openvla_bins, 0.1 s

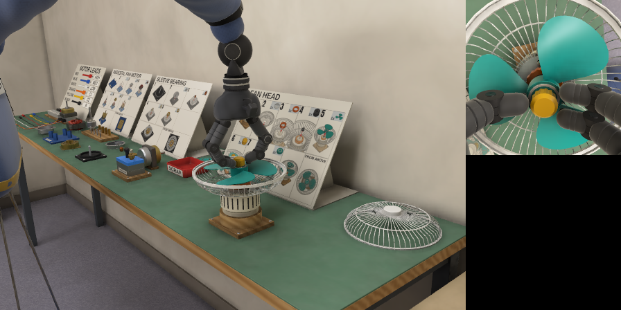R 15 20 1104, 4 96 28, -93 14 -35, 29, tips 0 -27 159, 15 25 160, -15 25 160. Base. Camera 490, -4 -96 -28

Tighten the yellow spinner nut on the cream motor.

128 127 128 126 93 119 49 128 128 128 128 128 128 128 128 128 128 128 128
